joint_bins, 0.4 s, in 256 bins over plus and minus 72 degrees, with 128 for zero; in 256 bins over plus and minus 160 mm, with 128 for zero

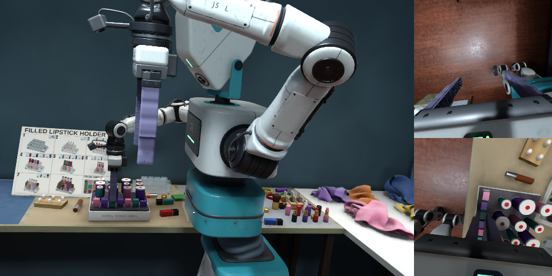R joints 72 86 -86 118 83 -79 32, 348 -404 866, -1 1 -100, 1 -100 -1, 17. L joints 13 136 9 100 140 -102 14, 306 398 1241, 0 0 -100, 0 -100 0, 128. Torso joints 375. Base. Camera 354 1068 1390, -22 -96 -18, -97 21 9

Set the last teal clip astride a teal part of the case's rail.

127 128 128 127 127 129 128 64 128 128 128 128 128 128 128 255 128 128 128 128
